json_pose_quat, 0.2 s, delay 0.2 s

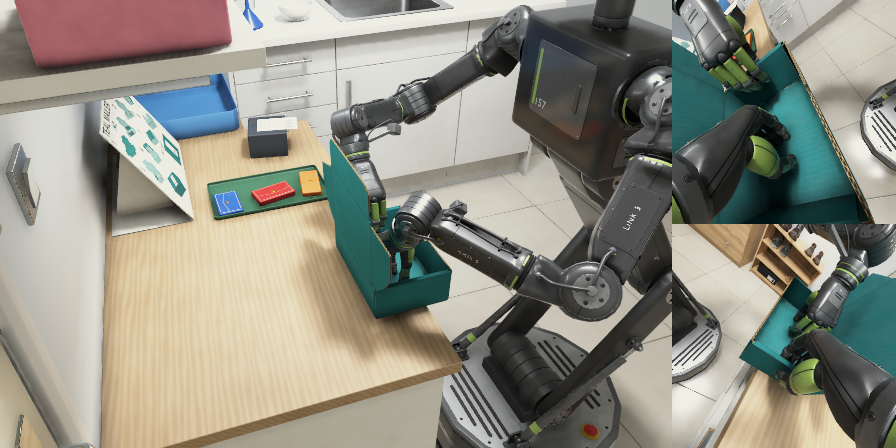R 425 -132 853, 0 -2 -100, -1 100 -2, 13, tips 15 43 123, 21 71 125, 4 71 124, -12 70 121, -27 70 109. L 431 25 819, -1 11 -99, -15 98 11, 23, tips 15 -28 124, 21 -66 125, 4 -66 125, -13 -66 121, -27 -69 109. Base. Camera 802 831 1589, -23 -78 -59, -95 31 -3
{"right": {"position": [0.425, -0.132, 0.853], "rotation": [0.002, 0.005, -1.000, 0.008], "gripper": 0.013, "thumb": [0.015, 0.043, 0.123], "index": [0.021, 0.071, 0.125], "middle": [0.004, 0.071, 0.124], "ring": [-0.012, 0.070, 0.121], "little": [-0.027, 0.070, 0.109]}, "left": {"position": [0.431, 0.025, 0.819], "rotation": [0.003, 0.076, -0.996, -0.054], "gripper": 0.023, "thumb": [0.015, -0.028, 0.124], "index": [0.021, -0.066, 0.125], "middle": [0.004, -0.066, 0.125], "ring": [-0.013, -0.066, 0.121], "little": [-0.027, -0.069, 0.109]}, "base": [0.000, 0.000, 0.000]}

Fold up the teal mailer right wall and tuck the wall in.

{"right": {"position": [0.427, -0.130, 0.859], "rotation": [0.001, 0.004, -1.000, 0.007], "gripper": 0.000, "thumb": [0.019, 0.071, 0.108], "index": [0.020, 0.053, 0.120], "middle": [0.004, 0.066, 0.123], "ring": [-0.012, 0.067, 0.121]}, "left": {"position": [0.428, 0.031, 0.804], "rotation": [0.006, 0.076, -0.995, -0.070], "gripper": 0.031, "index": [0.022, -0.082, 0.128]}, "base": [0.000, 0.000, 0.001]}
